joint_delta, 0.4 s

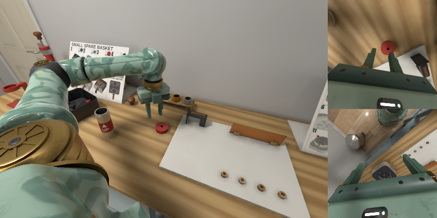R joints 143 50 -86 112 -106 146 -167, 347 -223 349, 0 0 -100, 0 100 0, 110. L joints 101 88 -88 117 130 -114 -39, 389 436 92, 0 0 -100, 96 -28 0, 36. Torso joints 281. Base. Head 52 37. Camera 144 66 450, 49 62 -61, 78 -62 0

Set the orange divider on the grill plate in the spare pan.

R500499501500501500502500 L500501500500500501498500 B514481516
